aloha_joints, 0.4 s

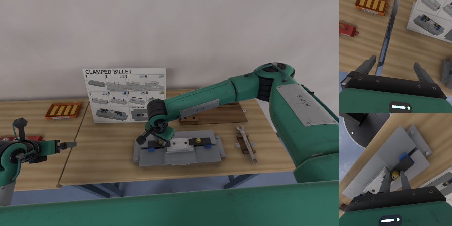R joints 81 17 -105 111 -105 77 -48, 428 15 955, 0 0 -100, 57 82 1, 26. L joints -19 34 23 137 -143 91 13, 410 431 1003, 51 3 -86, 6 -100 0, 110. Torso joints 759. Base. Head -4 52. Camera 129 -3 1543, 61 -4 -79, -7 -100 0
[-0.329, 0.587, 0.410, 2.398, -2.488, 1.594, 0.234, 1.00, 1.411, 0.289, -1.833, 1.946, -1.841, 1.341, -0.832, 0.24, 0.759, 0.000, 0.000, 0.000, -0.069, 0.907]

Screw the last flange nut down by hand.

[-0.327, 0.589, 0.411, 2.399, -2.486, 1.597, 0.236, 1.00, 1.481, 0.270, -1.901, 1.948, -1.799, 1.271, -1.646, 0.24, 0.758, 0.000, 0.000, 0.000, -0.066, 0.907]
